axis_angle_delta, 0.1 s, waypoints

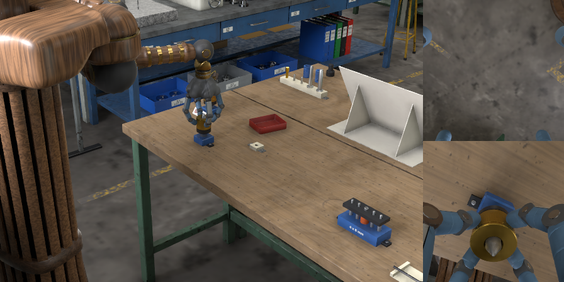R 702 -82 100, 0 0 -100, -57 -82 0, 52, tips 0 -36 177, 36 0 177, 0 36 178, -36 0 178. L 445 579 291, 15 -1 -99, -39 -92 -5, 195, tips 0 110 179, 110 0 179, 0 -110 179, -110 0 179. Base. Camera -986 -1338 1094, 72 52 -46, 58 -81 0

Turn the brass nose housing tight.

right position: 0.0 0.0 0.2; rotation: 0.00 0.01 -1.00 34.0; gripper: 3.8; thumb: 0.0 1.2 -0.4; index: -1.7 0.0 -0.7; middle: 0.0 -1.8 -0.8; ring: 1.8 0.0 -0.8
left position: 0.0 0.0 0.0; rotation: 0.69 -0.72 -0.07 0.1
base: 0.0 0.0 0.0
